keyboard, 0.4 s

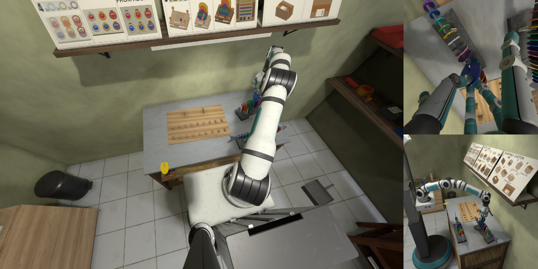R 402 663 750, -2 100 -6, -88 -4 -47, 2, tips 0 -7 147, 95 -31 143, 6 8 147, -6 7 149, -99 -32 141. Base. Head -14 59. Camera 897, 0 86 51, 100 0 0

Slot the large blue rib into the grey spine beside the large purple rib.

> d1 f29 w1 x2
